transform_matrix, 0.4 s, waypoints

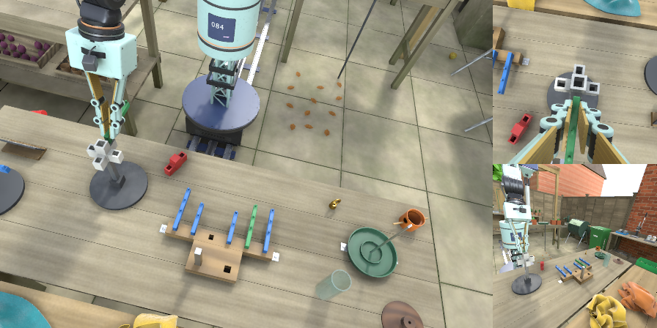R 934 -106 1020, 32 -2 -95, -1 -100 2, 11. Base. Camera 1386 271 1679, -56 -1 -83, -20 97 12
matrix: 0.947 -0.008 0.320 0.934 -0.001 -1.000 -0.021 -0.106 0.321 0.020 -0.947 1.020; gripper: 0.011
base: 0.000 0.000 0.000

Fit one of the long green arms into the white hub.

matrix: 0.947 -0.008 0.320 0.934 -0.001 -1.000 -0.022 -0.106 0.321 0.020 -0.947 1.011; gripper: 0.000
